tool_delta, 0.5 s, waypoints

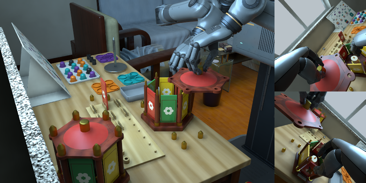R 164 451 952, -7 100 -4, -86 -8 -50, 35, tips 17 21 124, 26 73 125, 6 73 125, -15 73 121. L 176 349 785, -7 100 -1, 100 7 5, 13, tips 16 -32 123, 25 -62 124, 6 -63 125, -13 -56 121. Base. Camera 627, -1 48 88, 100 3 0

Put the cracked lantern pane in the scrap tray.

R500499508500500499501t500501500i500499500m500498500r500499500 L500500499500501501487t506466484i498521491m500513494r500499500 B500500500
